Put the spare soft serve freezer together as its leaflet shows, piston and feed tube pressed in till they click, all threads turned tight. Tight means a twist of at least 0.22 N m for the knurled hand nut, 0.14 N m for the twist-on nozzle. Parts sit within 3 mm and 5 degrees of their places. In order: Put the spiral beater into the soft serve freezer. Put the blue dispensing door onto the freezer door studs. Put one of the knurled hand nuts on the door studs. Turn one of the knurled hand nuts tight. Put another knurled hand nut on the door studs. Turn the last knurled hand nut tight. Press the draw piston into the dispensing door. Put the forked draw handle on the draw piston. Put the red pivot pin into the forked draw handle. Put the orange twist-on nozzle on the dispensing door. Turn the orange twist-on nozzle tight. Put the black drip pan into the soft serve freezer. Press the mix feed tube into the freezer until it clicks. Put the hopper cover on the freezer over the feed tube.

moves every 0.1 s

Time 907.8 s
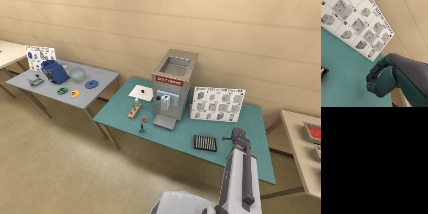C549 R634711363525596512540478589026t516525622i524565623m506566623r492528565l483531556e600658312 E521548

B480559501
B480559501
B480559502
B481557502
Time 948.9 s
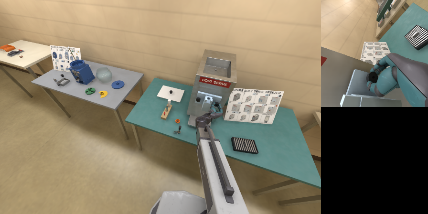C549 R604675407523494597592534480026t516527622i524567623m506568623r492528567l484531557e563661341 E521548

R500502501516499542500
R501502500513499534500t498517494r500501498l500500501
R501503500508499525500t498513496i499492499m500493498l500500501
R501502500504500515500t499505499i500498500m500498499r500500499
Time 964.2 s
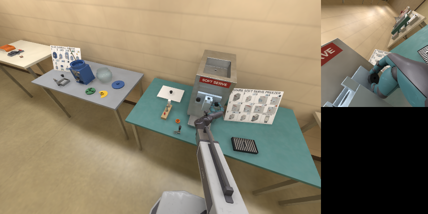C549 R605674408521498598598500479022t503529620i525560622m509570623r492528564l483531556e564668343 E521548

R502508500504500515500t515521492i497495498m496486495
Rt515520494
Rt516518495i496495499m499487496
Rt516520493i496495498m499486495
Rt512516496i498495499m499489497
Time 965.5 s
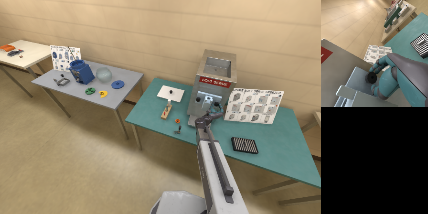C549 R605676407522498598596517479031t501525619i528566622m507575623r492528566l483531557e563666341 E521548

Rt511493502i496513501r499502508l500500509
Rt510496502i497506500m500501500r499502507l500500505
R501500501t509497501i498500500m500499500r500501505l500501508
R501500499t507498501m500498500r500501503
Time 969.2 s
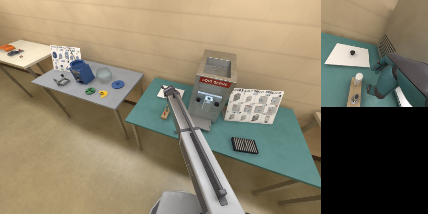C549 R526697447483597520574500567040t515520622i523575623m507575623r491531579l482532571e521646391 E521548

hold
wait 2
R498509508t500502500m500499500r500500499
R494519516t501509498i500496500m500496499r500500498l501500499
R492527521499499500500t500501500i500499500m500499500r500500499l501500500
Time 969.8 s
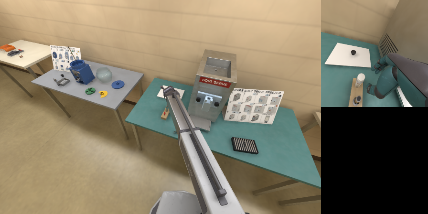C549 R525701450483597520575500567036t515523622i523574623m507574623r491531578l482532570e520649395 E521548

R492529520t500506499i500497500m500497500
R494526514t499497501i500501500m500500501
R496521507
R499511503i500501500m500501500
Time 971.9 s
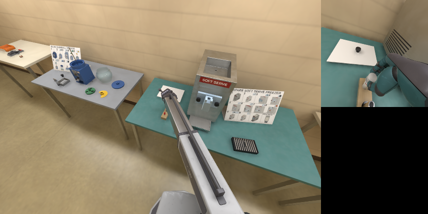C549 R522713456483597519574500567023t515528622i524565623m507565623r491531578l482532570e517660401 E521548

Rt500505498i500497499m500497498
Rt501514495i499495498m499493497r500499496l501500498
Rt502521493i499493498m499491497l502499496
Rt502515495i499494498m500493498r500499496
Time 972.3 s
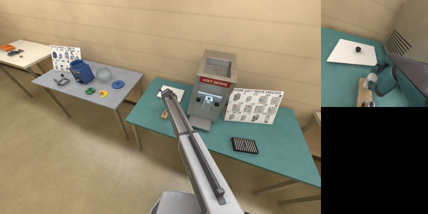C549 R522713456483597519574500567020t515529621i524564623m506564622r492531576l482531568e517660401 E521548

Ri499493499m500492498r500499496l502499496
Ri499492498m500492497r500499496l501499496
Rt502515495r500499496l501499496
Rm499491497r500499496l501500496
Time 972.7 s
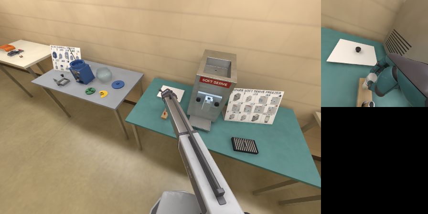C549 R522713456483597519574500567020t515529621i524564623m506564622r492529571l483530562e517660401 E521548

R501493500t502516495r500499496
R501482500i498492498r500499496l501500498
R502472499t501517494r500499496l500500498
R502465498500501501500i498491498r500500496
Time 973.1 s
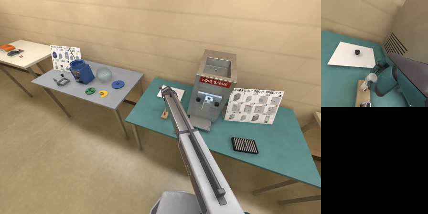C549 R522705456483597519574500567020t515529622i523564623m505564623r492528567l483530558e517654401 E521548

R505462493500502501500t501518494i499491498m500491496l500501499
R509460485500503500500r500500497l500501499
R512459478500504500500
R514458474500505500500t502520493i498490498m500490496r500500497
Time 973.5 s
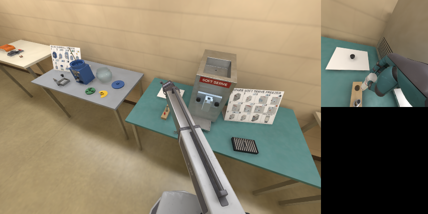C549 R525690450483597520577500564020t515529622i524564623m506564622r492528565l483531557e519640395 E521548

R516458471500505500500
R517458470499506500500
R518458471499506500500
R518458471500506500500
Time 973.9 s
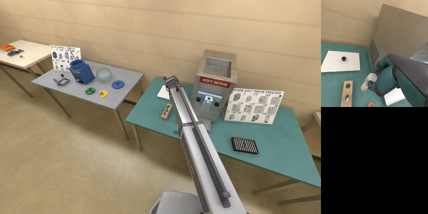C549 R532670437485597521582501557020t515530622i523564623m506564622r492528564l483531556e523624384 E521548

R518459471500507500500
R518459471499508500500
R519459472499508500500
R519459472499508500500
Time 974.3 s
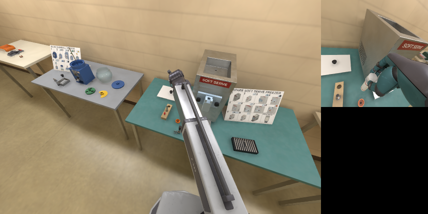C549 R539655426487597523587501549020t515530622i523564623m506564622r492528564l483531556e527609373 E521548

R520459473500508499500
R521459473500509499500
R523459474499510500500
R525460475499511500500
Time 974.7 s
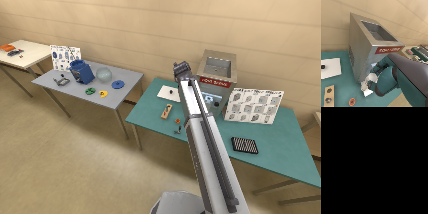C549 R549636413490597524594501535020t515530622i523564623m506564622r492528564l483531556e531595365 E521548

R528462476499512500500
R531464478500513500500
R537468483500516500500t501519493
R544475489499518500500
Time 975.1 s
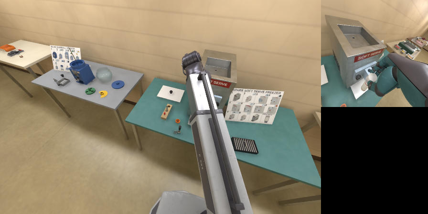C549 R562621405495596526599501515020t515530622i523564623m506564622r492528564l483531556e538582360 E521548

R548486499499519499500
R550499509499519499500
R548512516499517499500
R545521520500515500500
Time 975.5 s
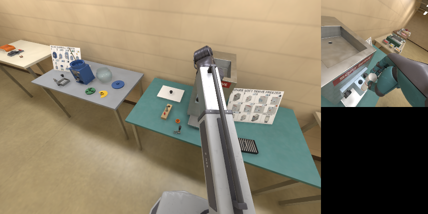C549 R582622409502597525600500490020t515530621i523564623m506564622r492528564l483531556e551581370 E521548

R533525517500510500500
R518527510500505499500
R506521503500502499500
R501511500
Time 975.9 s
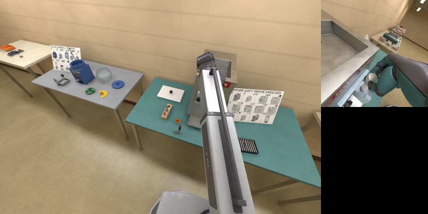C549 R588632412504597525598500483020t515530621i523564623m506564622r492528564l483531556e557589376 E521548

hold
hold
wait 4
R503504501
R504508502
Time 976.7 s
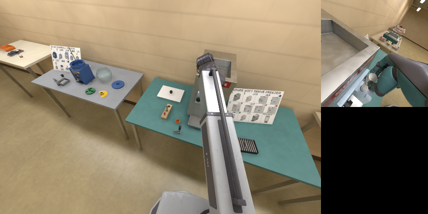C549 R588633412504597525598500483020t515530621i523564623m506564622r492528564l483531556e557590377 E521548

R503509502
R502507501499500499500
R501506501
R501506500500500500500
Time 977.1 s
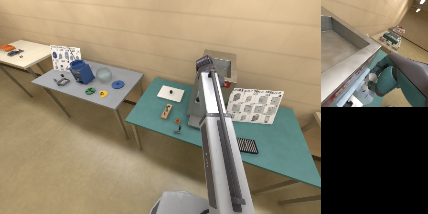C549 R589636413505597524598499483020t515530621i523564623m506564622r492528564l483531556e557594378 E521548

R501504500
Rt500519493i499489497
hold
hold
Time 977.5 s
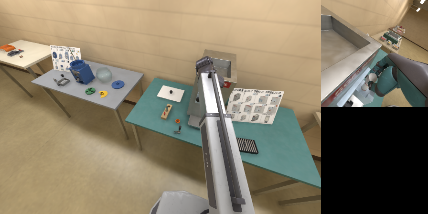C549 R589637413505597524598499483019t513529621i524563623m506564623r492528564l483531556e557594377 E521548

R502509500
R502517500t503523491i498488496m500487494
R501521500t503524490
R501521500t504525490m500486494
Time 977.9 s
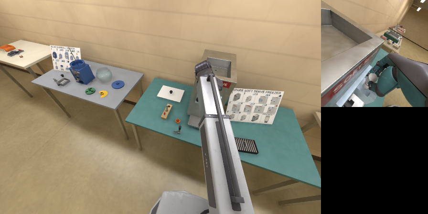C549 R589643413505597524598499483019t513530621i524563622m506564622r492528564l483531556e557599377 E521548

R501521500
R502521500i498487496
R502521500
R502520500
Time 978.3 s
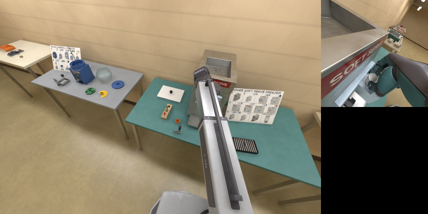C549 R589653413505597524598499483019t514530621i524563622m507564622r492528564l483531556e557607377 E521548

R501515500
R501511500
R502508500
R502507500
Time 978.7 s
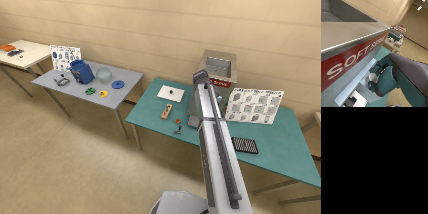C549 R589657413505597525599499483019t514529621i524563622m507564622r492528564l483531556e557611377 E521548

hold
R502506501
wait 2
R502503501
R502500501t504525491m499487495
R502498501
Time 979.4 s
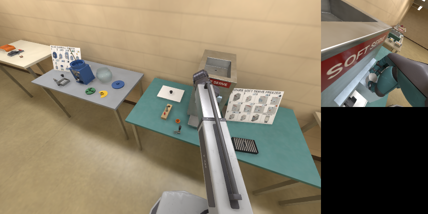C549 R589657413505597525599499483019t514529621i524563622m507564622r492528564l483531556e557611377 E521548

R502496500
hold
Rt505526490m499487494
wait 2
Rt503513496i498494499m500493498r500500499
Rt500499500i501500500m501500500r500500499
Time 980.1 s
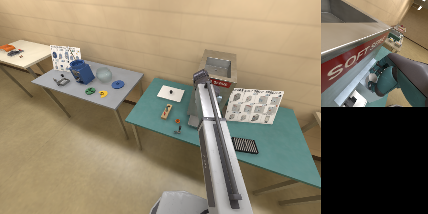C549 R589657413505597524599500483019t514529622i524563622m506564623r492528564l483531556e557611377 E521548

Ri500501500m500501500r499500500
Rr499500500
Rt500501500i500501500m500501500r500500499
Rt501500500i500502500m500502500r501500500
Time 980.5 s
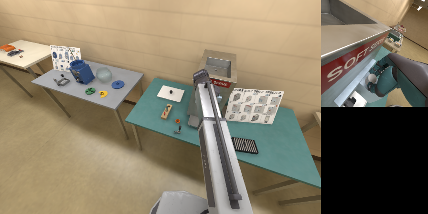C549 R589656413505597524598499483024t513526622i524564622m506565623r492528564l483531557e557610377 E521548

Rt501496499i500505500m500505500l500500501
Rt501494499i500508500m500507500r499501505l500500502
Rt501496500r499501506l500500508
Rr499503507l500500508
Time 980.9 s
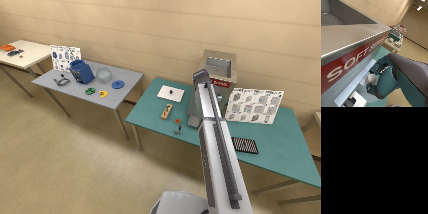C549 R589656413505597524598499483036t514521622i524572622m506572623r492529570l482530561e557610377 E521548

R501492500r499502508l500501509
R501479500t500501500r499501507
R501468493501500500500t500502500i499502501l500502506
R502464479503499499500t501507499i499500500m500497499r500500501l500501503
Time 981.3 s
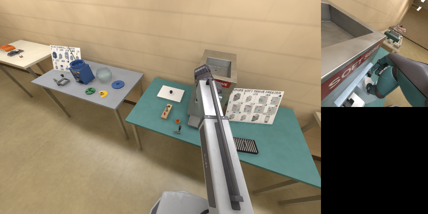C549 R589646411505597526599499483036t515523622i524574623m506573623r491531578l482532569e557604376 E521548

R505465471506497496500t500501500i499500500m500499500r500501500l500501502
R509470472510495491500i500498500
R512475479512494489500
R513477489512493488500m500501500
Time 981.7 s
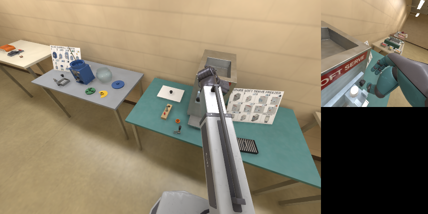C549 R593634401514591540599489490033t515523622i524572623m506572623r491532578l482532570e556598358 E521548

R512478497511492487500r500499500
R510478503511491486500
R508478506510491486500
R506478507510490486500r500500499
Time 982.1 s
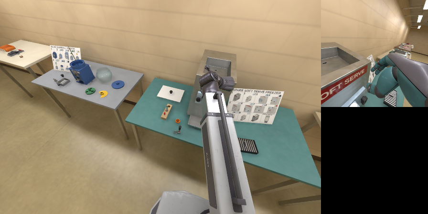C549 R597624403525580555596471499034t515523622i524572623m506572623r491531579l482532570e557598349 E521548

R504478509509490486500
R502479510508489486500
R500484509506491489500
R500493505504495494500
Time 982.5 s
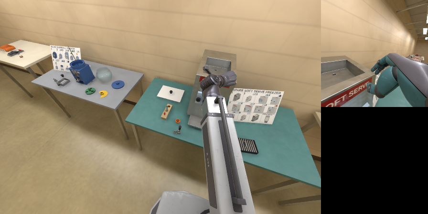C549 R597615406529569566589455509034t515523622i524572623m506572623r491532579l482532570e557600344 E521548

R501499502
hold
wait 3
R503501501
hold
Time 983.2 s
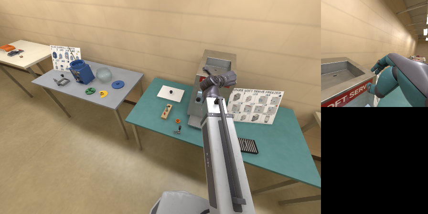C549 R597616407529568567588454509034t515523622i524572623m506572623r491532579l482532570e557601344 E521548

hold
hold
R498492505502495494500
R495485510504490489500
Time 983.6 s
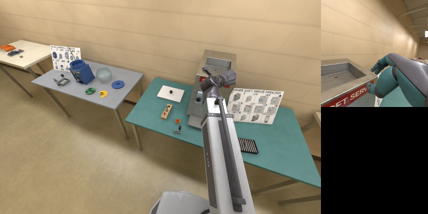C549 R596613408530566569585449512034t515523622i524572623m506572623r491532579l482532570e557601343 E521548

R492483512505488486500
R490485512505487486500
R487487512504487486500
R486488512504486487500
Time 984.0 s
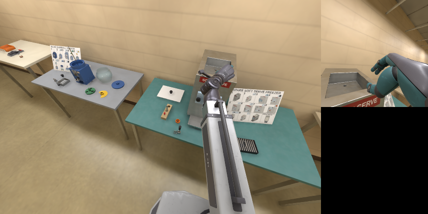C549 R591607413529556578570432523034t515523622i524572623m506572623r491532579l482532570e558603341 E521548

R484491512503486487500
R482494512502486487500
R480498511500485487500
R479500511500485487500
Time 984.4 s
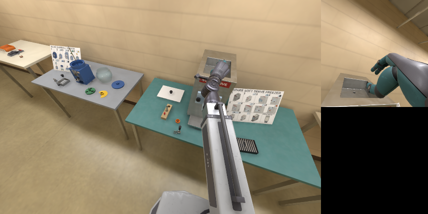C549 R582605418522550584550420534034t515523622i524572623m506572623r491532579l482532570e558606341 E521548

R478503510499485487500
R477506509498485488500
R476510508497485488500
R476513508497485489500
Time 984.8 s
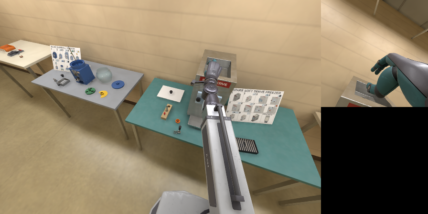C549 R571608422513549586526415545034t515523622i524572623m506572623r491532579l482532570e559609341 E521548

R476515507496485489500
R477518505494485489500
R477522503493485489500
R478524502493485490500
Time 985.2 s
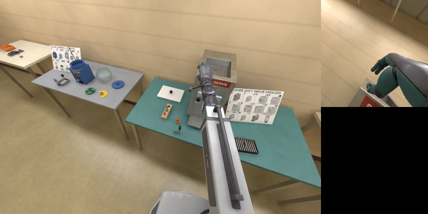C549 R561616424504555583502417555034t515523622i524572623m506572623r491532579l482532570e559613341 E521548

R478527501493485490500
R479530500492485491500
R481533498491485491500
R482535496490485491500
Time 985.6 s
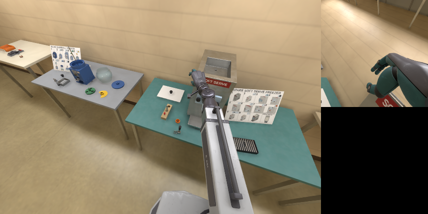C549 R551629423495564577478425562034t515523622i524572623m506572623r491532579l482532570e560618343 E521548

R484536494489486491500
R485538492489486491500
R487539490488486492500
R489540489488487492500
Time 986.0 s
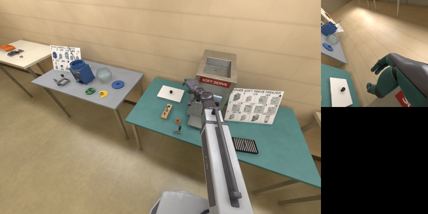C549 R544646418491576564456439566034t515523622i524572623m506572623r491532579l482532570e561623344 E521548

R490541487487488492500
R491542485486488492500
R494542483486488493500
R496542481486488493500
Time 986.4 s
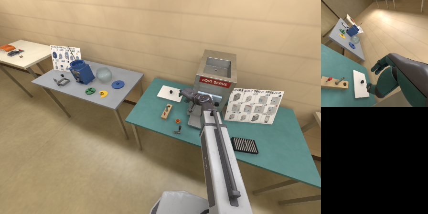C549 R541662412491586549441455567034t515523622i524572623m506572623r491532579l482532570e562629346 E521548

R497542479485488494500
R498542478484489494500
R500541477484489494500
R502541475484489494500
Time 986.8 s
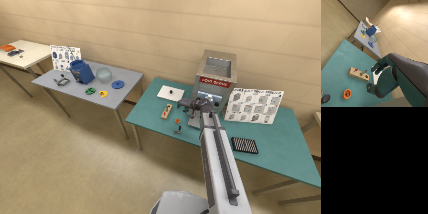C549 R540680402493596528427476564034t515523622i524572623m506572623r491532579l482532570e563635348 E521548

R503540474484490494500
R504538474484491494500
R504532476486492496500
R505525481489494497500
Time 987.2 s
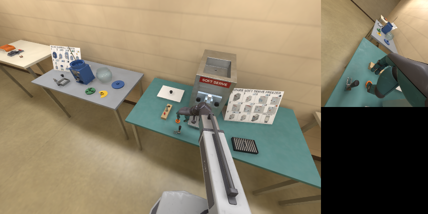C549 R541697390498600507417495556034t515523622i524572623m506572623r491532579l482532570e564643350 E521548

R503514489493497498500
R502505496
hold
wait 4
R500499500
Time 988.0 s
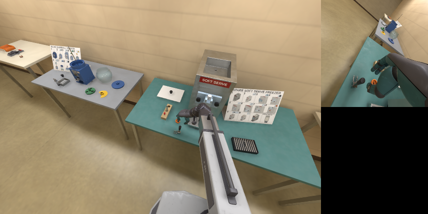C549 R542700387500600500416500554034t515523622i524572623m506572623r491532579l482532570e564645351 E521548

hold
hold
R501500501
hold
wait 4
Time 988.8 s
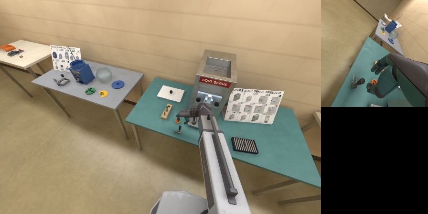C549 R542700387500600500416500554034t515523622i524572623m506572623r491532579l482532570e564645351 E521548

R500512500500499500500t500502500i500498500m500498500
R499524499499498500500t501507498i500496499m500497499r500499498l501500500
R498531499499497500500t500501500i500499500m500499500r500500499l500500501
R498532500m500499500
